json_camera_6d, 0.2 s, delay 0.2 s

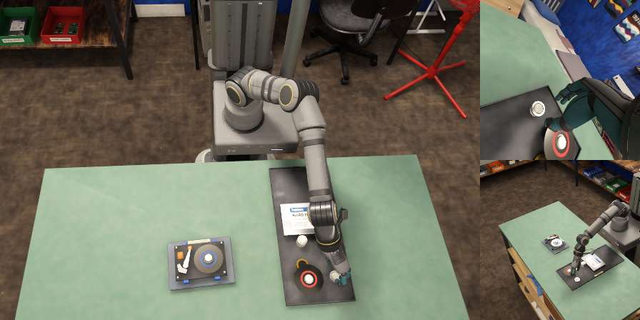R 262 305 1122, -2 52 86, 47 76 -45, 39, tips 13 14 104, 18 64 106, 3 67 105. Base. Camera 1190, 3 -50 -87
{"arm": {"position": [0.262, 0.305, 1.122], "rotation": [0.882, -0.393, 0.260, 0.471, 0.760, -0.447], "gripper": 0.039, "thumb": [0.013, 0.014, 0.104], "index": [0.018, 0.064, 0.106], "middle": [0.003, 0.067, 0.105]}, "base": [0.000, 0.000, 0.000]}

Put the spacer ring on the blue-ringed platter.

{"arm": {"position": [0.277, 0.316, 1.139], "rotation": [0.905, -0.352, 0.238, 0.424, 0.780, -0.460], "gripper": 0.046, "thumb": [0.012, 0.010, 0.105], "index": [0.018, 0.069, 0.106], "middle": [0.003, 0.069, 0.106]}, "base": [0.000, 0.000, 0.000]}
